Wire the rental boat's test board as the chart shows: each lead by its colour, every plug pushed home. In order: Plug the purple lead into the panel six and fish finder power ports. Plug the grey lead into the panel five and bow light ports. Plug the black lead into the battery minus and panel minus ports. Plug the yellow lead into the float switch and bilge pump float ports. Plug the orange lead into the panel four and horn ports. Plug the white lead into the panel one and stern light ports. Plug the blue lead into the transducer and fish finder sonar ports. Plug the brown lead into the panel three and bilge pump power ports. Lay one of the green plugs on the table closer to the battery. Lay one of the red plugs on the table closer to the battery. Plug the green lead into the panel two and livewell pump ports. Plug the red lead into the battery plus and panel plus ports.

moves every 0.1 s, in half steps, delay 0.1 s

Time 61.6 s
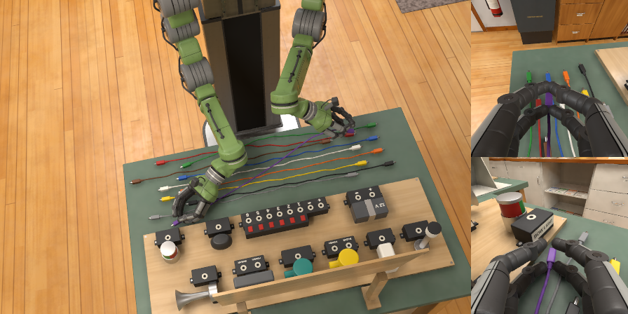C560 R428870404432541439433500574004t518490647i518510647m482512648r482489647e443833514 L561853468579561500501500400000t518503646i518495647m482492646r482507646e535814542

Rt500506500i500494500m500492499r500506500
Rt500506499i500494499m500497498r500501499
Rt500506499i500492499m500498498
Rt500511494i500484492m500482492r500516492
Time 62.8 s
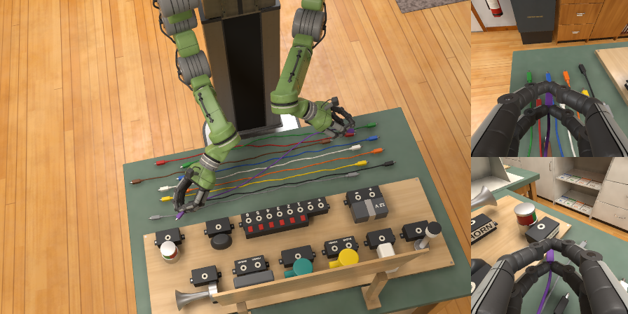C560 R431856406446555436424500565000t518498646i518506647m482508647r482493647e441830518 L561853468579561500501500400000t518503646i518495647m482492646r482507646e535814542

R505480504505494494500
R500492503501498498500
hold
hold
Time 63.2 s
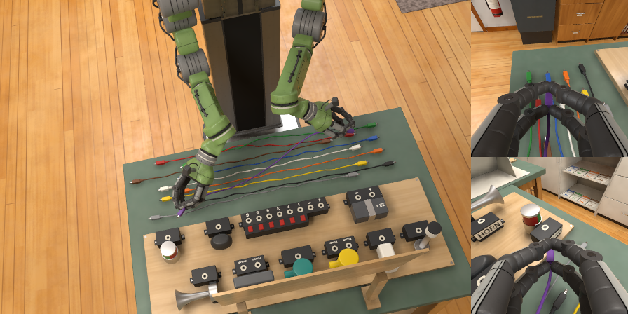C560 R432852406450559436421500561000t518498646i518506647m482508647r482493647e440829519 L561853468579561500501500400000t518503646i518495647m482492646r482507646e535814542

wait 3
R500500500
hold
R499500502
hold
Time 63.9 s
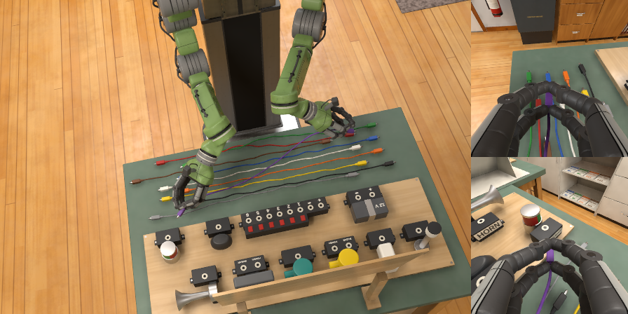C560 R432853406450559436421500561000t518498646i518506647m482508647r482493647e440829519 L561853468579561500501500400000t518503646i518495647m482492646r482507646e535814542

hold
hold
hold
hold
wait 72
